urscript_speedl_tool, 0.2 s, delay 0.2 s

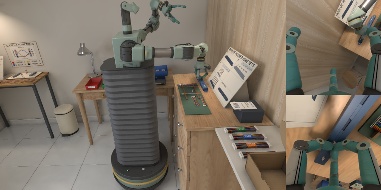R 403 615 1448, -1 100 0, -100 -1 4, 2, tips 0 -10 132, 6 6 133, -5 6 132. L 269 160 1647, 75 49 -44, -61 25 -76, 142, tips 0 82 147, 71 -41 147, -71 -41 147. Base. Camera 1588, -4 45 89, 100 9 0

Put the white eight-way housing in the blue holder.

speedl(in_tool([0.000, 0.000, 0.000, 0.00, 0.00, 0.00]), a=5) # right
rq_move(255) # right
set_thumb([0.000, 0.003, -0.007]) # right
set_index([-0.006, -0.003, -0.007]) # right
set_middle([0.005, -0.002, -0.006]) # right
speedl(in_tool([0.000, 0.000, 0.000, 0.00, 0.00, 0.00]), a=5) # left
rq_move(0) # left
set_thumb([0.000, 0.000, 0.000]) # left
set_index([0.000, 0.000, 0.000]) # left
set_middle([0.000, 0.000, 0.000]) # left
set_base([0.000, 0.000, 0.00])
